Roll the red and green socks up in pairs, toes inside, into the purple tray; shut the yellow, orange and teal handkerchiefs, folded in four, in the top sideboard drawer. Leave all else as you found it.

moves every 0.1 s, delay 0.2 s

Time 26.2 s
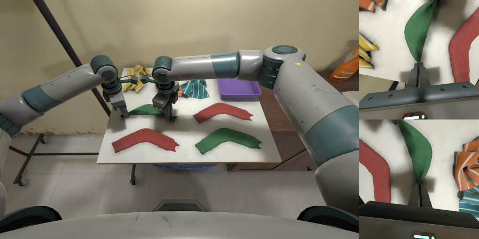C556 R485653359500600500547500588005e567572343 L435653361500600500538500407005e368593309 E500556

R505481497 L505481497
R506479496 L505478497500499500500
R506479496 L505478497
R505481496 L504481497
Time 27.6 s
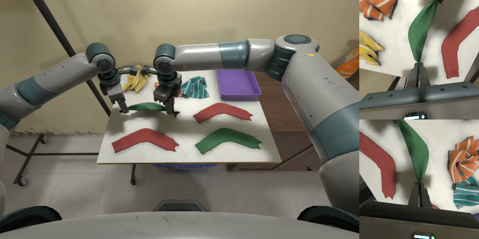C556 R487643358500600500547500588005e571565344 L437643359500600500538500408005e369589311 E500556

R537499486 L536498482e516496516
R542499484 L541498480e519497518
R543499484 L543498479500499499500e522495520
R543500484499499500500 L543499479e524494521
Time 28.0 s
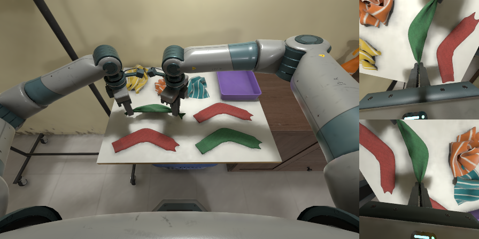C556 R497643354500600500546500589005e582565342 L446643355500600500539500408005e374588316 E500556

R543500484 L543499479499498500500e529497522
R543499483 L543499479e530499521
R543499483 L543499479499498500500e531495522
R543499483 L543498479e532495521
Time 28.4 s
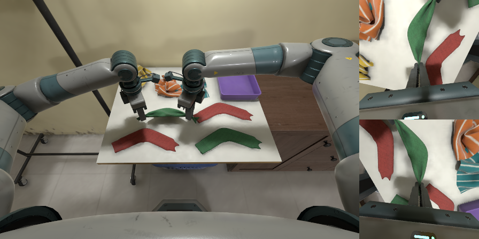C556 R511643349500600500546500589005e597564337 L461643348500600500541500409005e383587323 E500556

R543499483500499500500 L542498479
R542499484 L542499480500498499500e537501517
R542500484 L542499480e537495518
R542500484 L543499480500498500500e539492519
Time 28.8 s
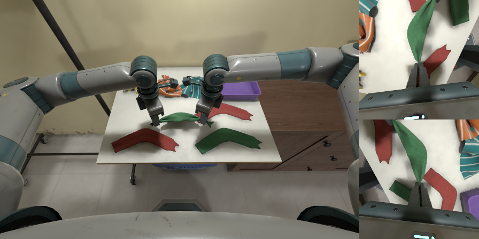C556 R526643343499600500545500589005e612563330 L476642341500600500542500409005e394587330 E500556

R542500483499499499500 L543499480e542498516
R542499483 L543499480500498500500
R542499483500499499500 L542499481
R542499483500499500500 L542499481500498499500e543494512
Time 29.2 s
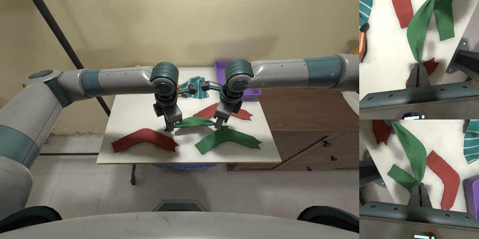C556 R541643338499600500544500590005e625562320 L491642334500600500544500410005e409586336 E500556

R542499483 L542499481500498499500e543489512
R542499484500499500500 L542498481500498499500e544492509
R540501484 L542501481500498499500e545501504
R536510485500499499500 L538510483
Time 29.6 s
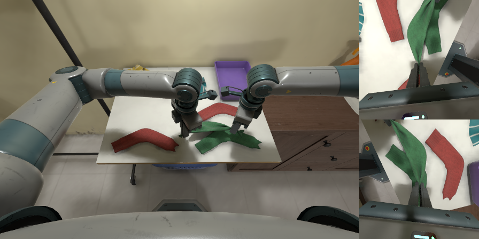C556 R556643332499600500543500590005e638561307 L506642328500600500546500411005e425583340 E500556

R531520487 L532519486
R523524490 L524523490
R515521493 L516521493
R508512496 L508513496
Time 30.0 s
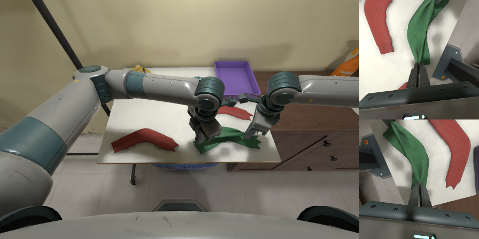C556 R568647328500600500542500591005e646562297 L519647323500600500547500412005e437588340 E500556

R503505497 L503506497
hold
hold
hold
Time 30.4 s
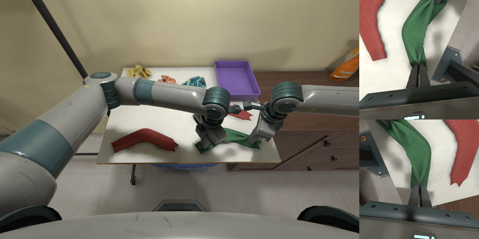C556 R571652327500600500542500591005e647563294 L522651321501600500547500412005e439590339 E500556

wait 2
R498499500 L498499499
R497499500 L497499499
hold
R498499499
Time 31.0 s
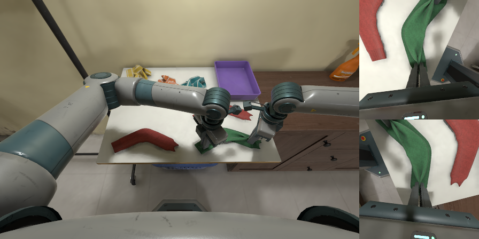C556 R571652327500600500542500591005e647564295 L522651321501600500547500412005e439590339 E500556

hold
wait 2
R500499499500500500515 L499500500500500501515
R500499498500501500535 L499500500500500501535
hold
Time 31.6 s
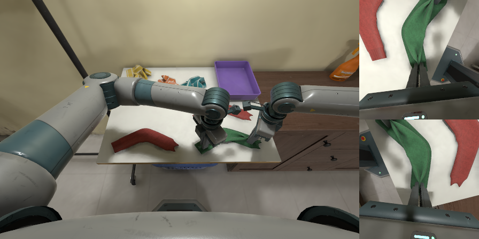C556 R571652327500600500542500591005e647564295 L522651321501600500547500412005e439590339 E500556

R500499498500501500520 L500500499500499500526
R500499498500501500500
R500499498500501500520 L500500500500500500520
L499500500
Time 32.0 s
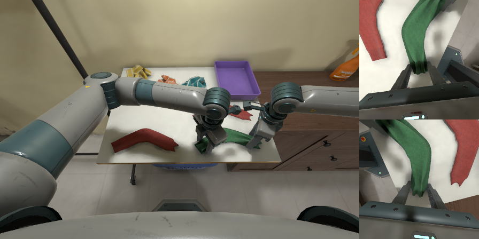C556 R571652326500600500543500590060e647564294 L522652321500600500548500412060e439590339 E500556

R501499499 L499500500
hold
R500499499500501500500
hold
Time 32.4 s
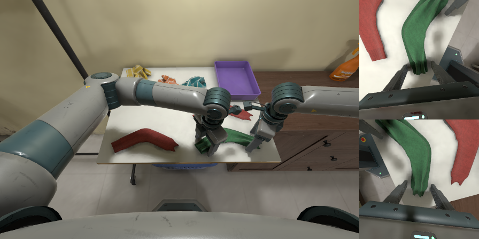C556 R572652326500600500544500590080e647564294 L522652322500600500547500412080e439590339 E500556

hold
hold
R499494500500500499505 L499495500501500500504
R498489501 L499490501
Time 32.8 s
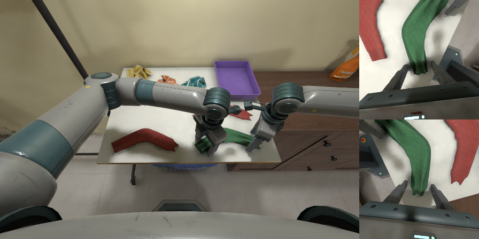C556 R572652326499600500545501589080e647564294 L522652322500600500547500412080e439590339 E500556

R497482504 L500482503
R497478505501501500500 L500478504
R498478505 L500479504
R498482503 L499483503
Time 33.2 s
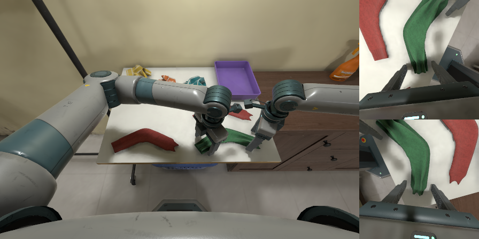C556 R571648327500600500545500589085e647562295 L522648323500600500547501412084e440587340 E500556

R498489501500501500504 L499489502500499500505
R499494500
R499498499500500499497 L499498500500500500497
hold
